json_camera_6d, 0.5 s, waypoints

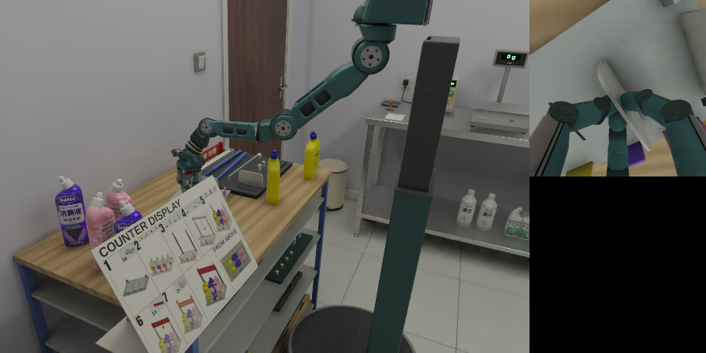R -266 48 1457, -3 90 44, 94 -12 32, 0, tips 0 -6 151, 10 6 152, -6 3 151. Base. Camera 718, 2 -91 -41
{"arm": {"position": [-0.266, 0.048, 1.457], "rotation": [-0.338, -0.423, 0.841, 0.941, -0.123, 0.316], "gripper": 0.000, "thumb": [0.000, -0.006, 0.151], "index": [0.010, 0.006, 0.152], "middle": [-0.006, 0.003, 0.151]}, "base": [0.000, 0.000, 0.000]}

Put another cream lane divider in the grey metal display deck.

{"arm": {"position": [-0.266, 0.049, 1.458], "rotation": [-0.338, -0.423, 0.841, 0.941, -0.124, 0.316], "gripper": 0.005, "thumb": [0.000, -0.010, 0.152], "index": [0.013, 0.008, 0.152], "middle": [-0.008, 0.005, 0.152]}, "base": [0.000, 0.000, 0.000]}
